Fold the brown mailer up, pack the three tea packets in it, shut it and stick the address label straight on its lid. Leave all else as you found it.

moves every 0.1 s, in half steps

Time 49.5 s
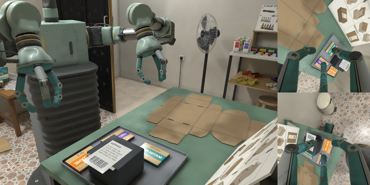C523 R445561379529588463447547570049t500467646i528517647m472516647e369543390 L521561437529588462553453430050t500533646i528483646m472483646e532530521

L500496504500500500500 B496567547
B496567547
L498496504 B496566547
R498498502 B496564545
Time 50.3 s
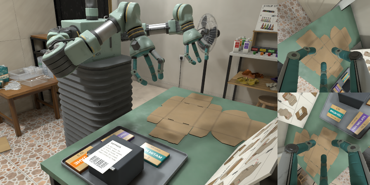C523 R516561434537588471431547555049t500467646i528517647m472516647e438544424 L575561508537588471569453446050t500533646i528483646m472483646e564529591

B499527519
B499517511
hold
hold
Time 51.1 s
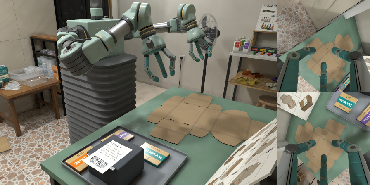C523 R525561442538588472429547552049t500467646i528517647m472516647e448544431 L581561519538588472571453448050t500533646i528483646m472483646e568529602

hold
hold
hold
R515528477500498500500i499499500m501500500 L513528485500498500500
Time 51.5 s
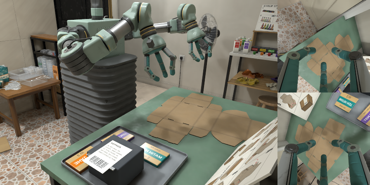C523 R525561443538588472429547552049t500467646i528517647m472516647e448544431 L581561519538588472571453448050t500533646i528483646m472483646e568529602

R535558456502496502500t500504499i494496498m506497498 L530558472502496502500t500495498i494504498m506504498
R552586437502494502500t500502500i499499500m501499500 L545586461502494504500t500498500i499501500m501501500
R557598427502494504500t500504499i494496498m506496498 L551596455502494504500t500494499i493504498m507504498
R557602425t500500501i502501501m498501501 L551600455502494502500t500501501i502499501m498499501
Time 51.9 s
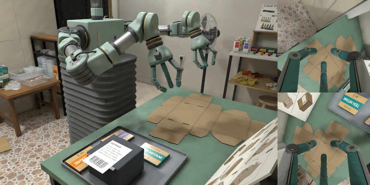C523 R530570436538589474427546551043t500469646i525515646m475515646e452556434 L586570515538589474573454449043t500530646i525485646m475485646e568537597

R555600427500494502500 L547598455502494502500i502499501m498499501
R555600427500494502500 L547598455502494502500
R557600427500494502500 L549598455502494502500
R557600425500494502500 L549598455502494502500
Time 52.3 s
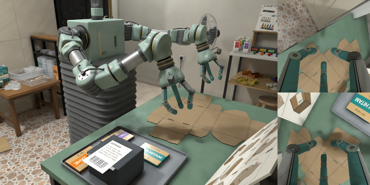C523 R541588423536590477425543549045t500469647i526515647m473515647e457568440 L595588507536590477576457451045t500531646i526485646m474485646e567548589

R556600429500494502500 L547598457
R544592443 L536592466500496500500
R526582462498496500500 L523582477
R509562483 L508564493500498500500
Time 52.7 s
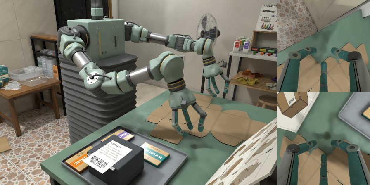C523 R548603413535591479423541548045t500469647i527515647m473515647e462571445 L601603500536591478577458453045t500531646i527485646m473485646e564556582

R496542498 L494544500
R487524513 L480524505
R482510525 L470512504
R480502531 L468502506
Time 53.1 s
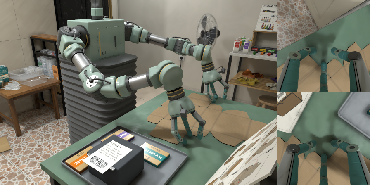C523 R548609413536591478422542547045t500469647i527515647m473515647e460574445 L600609500536591479578458453045t500531646i527485646m473485646e564560582

R476498537e486526503 L469498510
R469496542500504500500 L469496522500502500500
R459498550 L468498534500504500500
R450498557500506500500 L465498544500506500500
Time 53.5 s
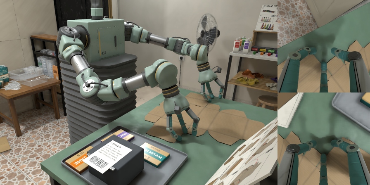C523 R544609420536591478423542548045t500469647i527515647m473514646e457579445 L595609503536591478577458452045t500531646i527485646m473486646e564560586

R444498563500506500500 L463498550500508500500
R444498567500508500500 L463498552500508500500
R442498565m499503501 L463498552500508500500
R442500567500508500500 L463498552500508500500
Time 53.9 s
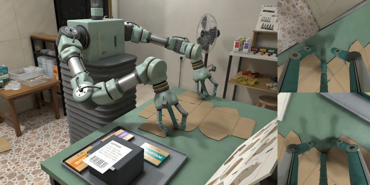C523 R536609428536590476425543550044t500469647i527515647m474513646e449584444 L590609509535591477575458450045t500531646i527485646m473485646e566561595

R442500563m499504501 L463498550
R450500557502506502500 L465498544500506500500
R459500548m498504500e482510499 L472498536m500498500
R472500530502504502500i500502500 L480498525
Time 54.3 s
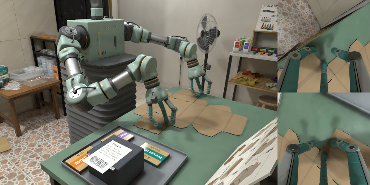C523 R527609438535590475427543553044t500469647i526514647m474515646e444585442 L584609517535590475573457447045t500531646i527485646m473486646e566561602

R485500517 L489498513502502502500
Ri501502500 L494498506
Rm498503501 Lm500498501
R498500502i501503501
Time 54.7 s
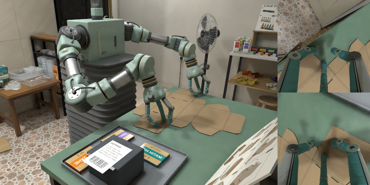C523 R526609440534590475427543554044t500469647i526514646m473515646e443586442 L583609519534591475573458446045t500531646i527485646m473485646e566561604

hold
R500498500m498504502 L500498500
R502488496500498500500 L502492496500492498500m499497501
R507480488500496500500i502503501 L506488492500484498500
R516480471500492500500 L509490491500484498500
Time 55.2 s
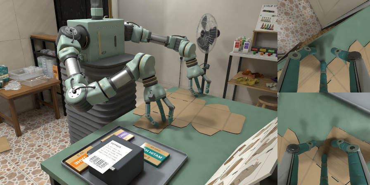C523 R526608439534591475427542553048t500469647i527517647m472518648e444585442 L584609518535591477576458450046t500531646i527485646m473483647e566560603

R525484453500490500500i500499500m500499500 L509492491m499500500
R529494446500488500500m501497499 L508496495m500501499
R529500446500490500500 L506500494
R520510461498492498500 L504504494
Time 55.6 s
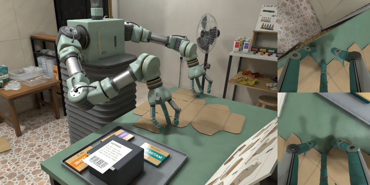C523 R530607432535591477424542550047t500469647i527516647m472516647e446583442 L585608517536591478577458452046t500531646i527485646m473484647e566559600

R509516477498496498500 L500506494m500501500
L496504496
R498508500
R495502510 L490498503
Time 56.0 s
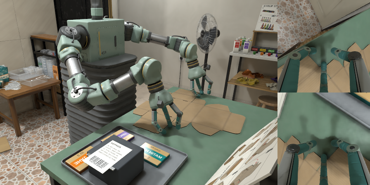C523 R532609429536591477423543548046t500469647i527516647m473516647e446584442 L585609516536591478577458452045t500531646i527485646m473485646e566560600

R493500520 L485498509
R490500527 L487498511500502500500
R488498529500502500500 L491498513m500499500
R486498529500504500500i500501499e502510506 L497498512500506500500
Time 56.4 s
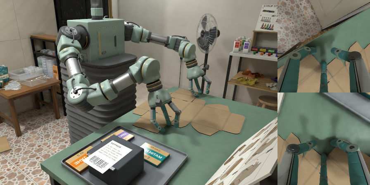C523 R530610433536590477423543548045t500469647i527515647m473515647e445585443 L584609518536591478577458451045t500531646i527485646m473485646e566560601

R486498529500506500500 L501498512500506500500
R484498529500508500500 L505498512500508500500
R484498529500508500500 L507498512500508500500
R484498527500508500500i500500501 L507498512500508500500m500499501
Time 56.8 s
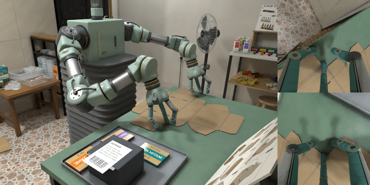C523 R528610437535590476426543551045t500469647i527515646m474515646e445586443 L585609519535591476574458448045t500531646i527485646m473485646e566560603

R484498527500508500500 L507498510500508500500
R489498519m499502501
L502500506m500498500
R496498506i500501500
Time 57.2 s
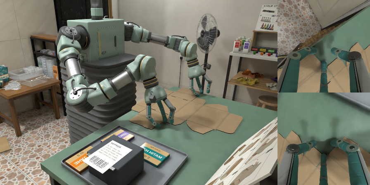C523 R527610440535590474427543553044t500469647i527515647m474515647e444586443 L586609520534591475573458446046t500531646i527485646m473485647e566561605

hold
Ri500502500m499503500
hold
R498496504t500496500i503504500m495505500 L498496500t500505500i504497500m496495500
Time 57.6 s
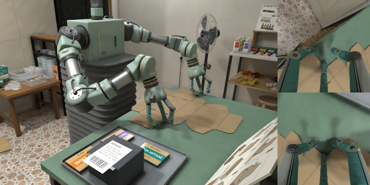C523 R527610440534590475427543553045t500469647i527515646m474515646e444586443 L586609521534591475573458446046t500531646i527485646m473485646e566561606

R497480514t500493500i508506500m491507500 L495480492502500502500t500513500i513492500m487490500
R494462530i509506500m490507500 L489464479504500504500t500520500i523486499m477485499
R484460567i506503500 L473462458507500510500t500516500i519489500m476485499
R472470600i501500500m499500500 L456472439511500517500i509495500m483490499
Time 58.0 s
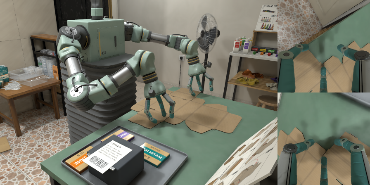C523 R526605446535590474427543553064t500462647i535521647m464522646e445584442 L584606517531592477574462445093t500551647i547473646m451470646e567558602

R464484628i499498500m502498500e524474497 L442486426515500521500i501500500m498500500
R461490640502502500500m503497500e536470500 L439492420517502523500m505504501
R461494648i499499500e548450499 L437494420517502523500t500501500m506505501
R459494648e562430500 L435496420517502523500
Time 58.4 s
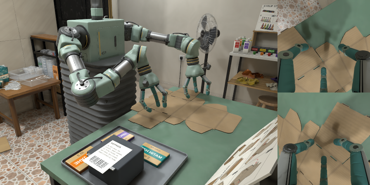C523 R520604467535590474428543554060t500462647i534519647m467519646e449578441 L574605505519597486578476442091t500553647i547473646m453473647e566554586

R457494648i499500500e576422509 L435496420517500523500i499500500
R455494647e591422526 L435496420519500523500
R455494647e602424540 L435496420517500523500
R457498644e609430559 L437498422517500521500
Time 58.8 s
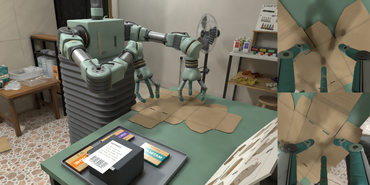C523 R514603490535590475428543554060t500462647i533519647m467519646e463566443 L564605492506600495580492440091t500553647i546473646m454473647e561550568

R464512626e596452564 L440504428513500517500
R471530604e576486565 L448512437509500515500
R481546575e549512553 L457522449505500508500
R489554551e526530538 L468530462
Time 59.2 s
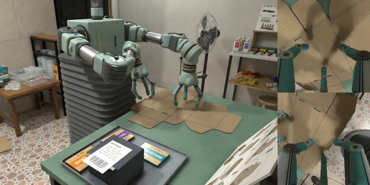C523 R510608506534590474428543554060t500462647i533519647m467519646e476560452 L556607483499600501580501440091t500553647i546473646m454473647e553550554

R498548526 L479534477
R503536508 L489534489
R510520499500500500500 L496524498
R512508493
